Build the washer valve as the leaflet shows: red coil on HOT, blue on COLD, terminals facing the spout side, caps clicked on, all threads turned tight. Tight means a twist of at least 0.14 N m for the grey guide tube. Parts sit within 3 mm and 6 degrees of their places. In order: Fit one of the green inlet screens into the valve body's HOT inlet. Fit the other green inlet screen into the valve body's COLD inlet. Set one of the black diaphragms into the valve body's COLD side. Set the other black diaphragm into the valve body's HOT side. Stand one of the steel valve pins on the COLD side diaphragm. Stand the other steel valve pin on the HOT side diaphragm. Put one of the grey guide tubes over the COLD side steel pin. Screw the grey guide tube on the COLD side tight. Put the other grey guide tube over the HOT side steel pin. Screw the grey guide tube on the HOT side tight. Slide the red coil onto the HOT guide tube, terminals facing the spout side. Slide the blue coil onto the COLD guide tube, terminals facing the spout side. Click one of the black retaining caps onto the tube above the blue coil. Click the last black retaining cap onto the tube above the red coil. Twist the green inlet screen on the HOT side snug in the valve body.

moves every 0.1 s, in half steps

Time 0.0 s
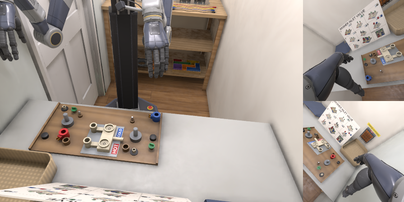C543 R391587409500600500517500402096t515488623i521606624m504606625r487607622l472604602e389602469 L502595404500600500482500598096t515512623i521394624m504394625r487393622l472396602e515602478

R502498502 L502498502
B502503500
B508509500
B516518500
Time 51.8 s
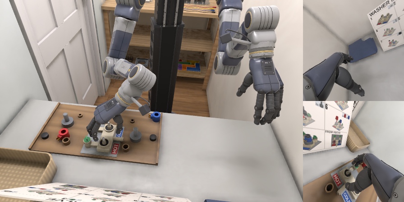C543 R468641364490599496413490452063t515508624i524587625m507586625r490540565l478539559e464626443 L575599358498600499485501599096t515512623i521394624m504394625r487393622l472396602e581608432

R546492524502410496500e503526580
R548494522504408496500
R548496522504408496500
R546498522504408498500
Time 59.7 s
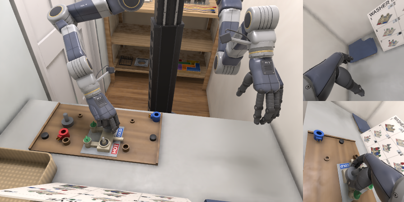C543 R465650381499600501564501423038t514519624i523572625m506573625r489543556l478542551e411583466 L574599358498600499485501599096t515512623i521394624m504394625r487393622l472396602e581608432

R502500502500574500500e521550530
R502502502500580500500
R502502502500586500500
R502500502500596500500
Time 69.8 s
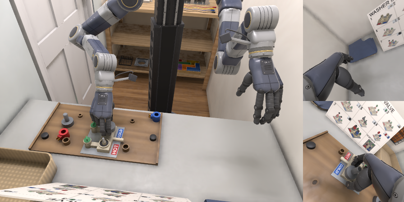C543 R465650381499600502506502400055t515511625i524581625m506582626r490540564l479540557e422603473 L574599358498600499485501599096t515512623i521394624m504394625r487393622l472396602e581608432

R502496500498414498500r500500502
R502496500498420498500l500500502
R500496500498424498500
R500496500498424498500
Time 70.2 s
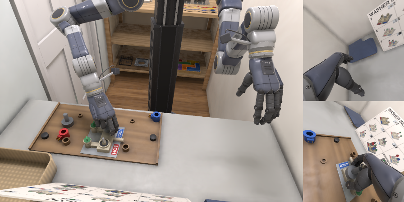C543 R464650381499600501557502418055t515511625i524582625m506582626r490540566l478539559e411584467 L574599358498600499485501599096t515512623i521394624m504394625r487393622l472396602e581608432

R502496498498420498500
R504498500500412498500l501500500
R504498502500402500500
R504498502500396500500e522494404
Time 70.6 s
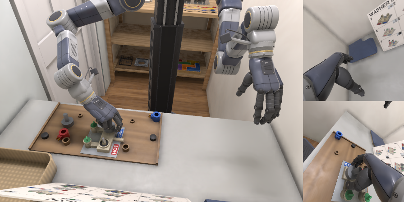C543 R464650380500600501594501467055t515511625i524582625m506582626r490540566l479539559e413585454 L574598358498600498485501599096t515512623i521394624m504394625r487393622l472396602e581608432

R502498502500394500500
R502498502498392500500e535478395
R502500504498392500500
R500498502500394500500e550474403
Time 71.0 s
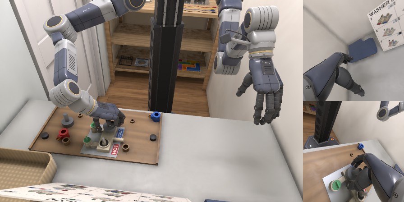C543 R465650380500600500589500545055t515511625i524582625m506582626r490540566l479539559e420581433 L574599358498600499485501599096t515512623i521394624m504394625r487393622l472396602e581608432

R500498502500394502500
R500500502498408502500e546476432
R502500502498432502500
R500498504500456502500
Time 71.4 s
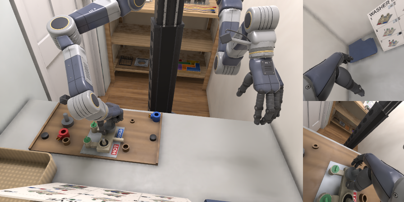C543 R465650380500600500533500594055t515511625i524582625m506582626r490540566l479539559e429576419 L575599358498600499485501599096t515512623i521394624m504394625r487393622l472396602e581608432

R500498504500476502500
R500500502500490500500
hold
hold
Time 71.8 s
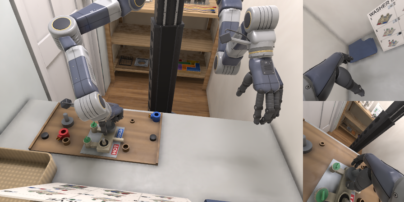C543 R464650380500600500522500597055t515511625i524582625m506582626r490540566l479539559e431576417 L574599358498600498485501599096t515512623i521394624m504394625r487393622l472396602e581608432

Rt500501500i500499500m500499500
Rt500505500i500495500m500495500
R502498502
R504498502500502500500t500505500i500495500m500495500
Rt500504500i500495500m500495500
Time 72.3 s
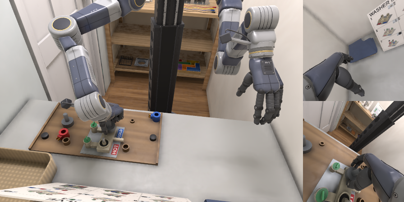C543 R465650380500600500523500597046t516516625i524577625m506577626r490540566l479539559e431576417 L574599358498600499485501599096t515512623i521394624m504394625r487393622l472396602e581608432

R502498502500502500500t499500500i500495500m500495500
R502498502498504500500t499499500i500495500m500495500
R500498504498516500500i500495500m500494500
R500498502500536502500t500505499i499499500m500498499
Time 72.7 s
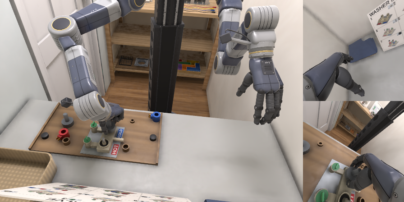C543 R465650380500600499529500596042t515515625i524572625m506572626r490540566l479539559e430576419 L574599358498600499485501599096t515512623i521394624m504394625r487393622l472396602e581608432

R502498500500566500500t501511498i499497499m500496498r500500498l500500498e475512532
R502498500500594500500t502516497i499495498m500494497r500500497
R500498502500606500500t501512498i499494499l501500497e452522574
R500496504500608500500t501510499r500500497
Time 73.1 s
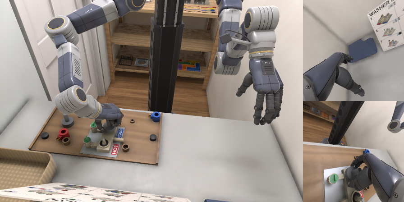C543 R465650380499600500573501568039t515518624i524572625m506572625r490540564l479539558e422580430 L574599358498600499485501599096t515512623i521394624m504394625r487393622l472396602e581608432

R500496504500608500500t501511499r500500497l501500498e458526598
R500496502500610500500t502513498i499493499m500492498l500500498e465520601
R500498502500610500500r500500497l500500498
R498498502498606500500t502512498l500500498e478506596
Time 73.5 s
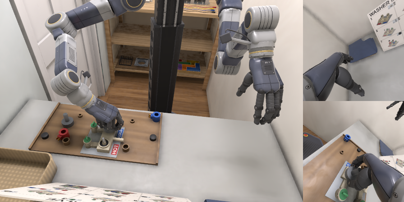C543 R465650380499600501599501483039t514519624i524573625m506573625r490540560l479539554e414585452 L574598358498600499485501599096t515512623i521394624m504394625r487393622l472396602e581608432

R498496502498596500500r500501497l500501498
R498498504500586500500
R500498504500580500500
R500498504500576502500r499501498l500501499e503512534
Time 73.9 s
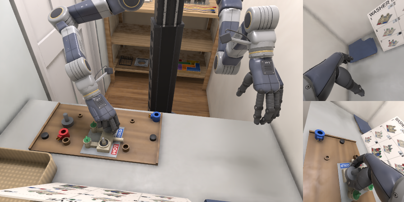C543 R465650380500600501566501425039t514519624i524573625m506573625r490541558l479540552e411584465 L574599358498600499485501599096t515512623i521394624m504394625r487393622l472396602e581608432

R502498504500574502500
R502498504500576502500
R502498504500582502500t502512498r500502499l500501499
R500498504500592502500
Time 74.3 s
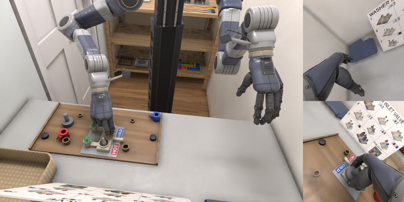C543 R465650380501600501514501401039t514519624i524573625m506573625r490542556l478542551e418597472 L574599358498600499485501599096t515512623i521394624m504394625r487393622l472396602e581608432

R500498504500602502500
R500498504500608502500
R500498502500610502500
R502498504502594502500
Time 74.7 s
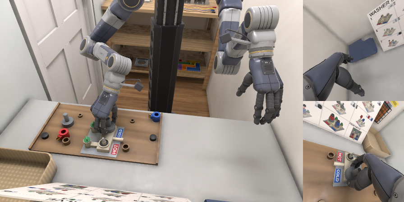C543 R465650380502600500448501414039t515518624i524572625m506572625r490543556l478542551e438618466 L574599358498600499485501599096t515512623i521394624m504394625r487393622l472396602e581608432

R503498506502572504500
R503498506502542504500
R503498506502516502500
hold
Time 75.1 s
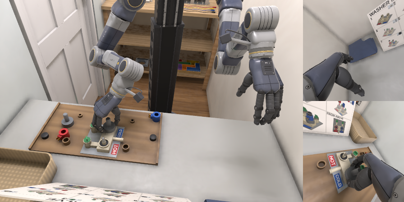C543 R465650380501600500416500446039t515518624i524572625m506572625r490543556l478542551e447623458 L574599358498600499485501599096t515512623i521394624m504394625r487393622l472396602e581608432

hold
Rt501512498m499494498
Rt500505499i500497499m500497499
Rt500499500i500501500m500501500
R502498504500494500500t500498500i500502500m500502500
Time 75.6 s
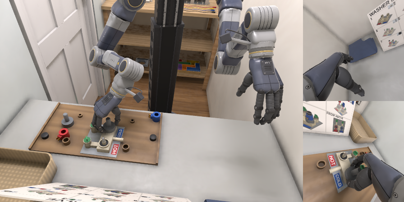C543 R465650380500600500416500445041t515517624i524574625m506573625r490543556l478542551e447623458 L574599358498600499485501599096t515512623i521394624m504394625r487393622l472396602e581608432

R500498504500474500500t500497500i500503500m500503500
R500498502500450500500t500496500i500503500m500503500
R500496502500424500500t500494500i500508500m500508500r500499502l500499501e444472553
R500496502498404500500t500497500i500506500r500498506l501498505
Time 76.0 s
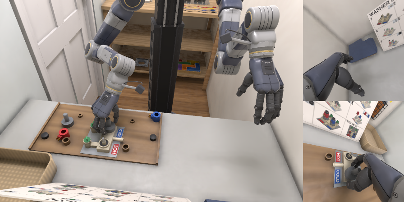C543 R465650380500600501448501415053t515512624i524580626m506580626r490542557l478542551e440620466 L575599358498600499485501599096t515512623i521394624m504394625r487393622l472396602e581608432

R500498502498396500500m500504500r500499504l500498503e406424552
R502498504500394500500r500497504l501498505
R502498504500400500500r500498504l501499504
R500498502498410498500
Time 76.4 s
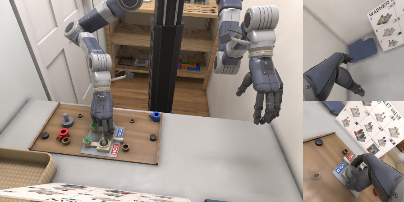C543 R465650381499600502513502401055t515512624i524582625m506582625r490540562l479539557e421601473 L574598358498600499485501599096t515512623i521394624m504394625r487393622l472396602e581608432

R500498500498416498500
R500496500498420498500r500500502l500500502e462424459
R500496498500422498500
R500496498498422498500r500501501l500500501
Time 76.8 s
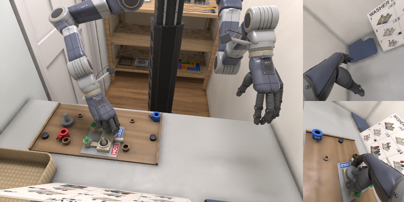C543 R464650381499600501567501426055t515512624i524582625m506582625r490539565l479539559e412585466 L574599358498600499485501599096t515512623i521394624m504394625r487393622l472396602e581608432

R502496500498416498500r500501501
R504498502500406500500
R504498502500398500500
R502498502498394500500e524488400
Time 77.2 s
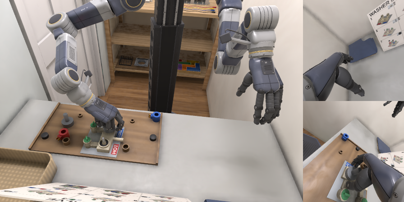C543 R465650380500600501600500496055t515512624i524582625m506582625r490540566l479539560e414586452 L574599358498600498485501599096t515512623i521394624m504394625r487393622l472396602e581608432

R502498502498394500500
R502498502500394500500e539474394
R502500502500394500500
R500500502498394502500e550472409
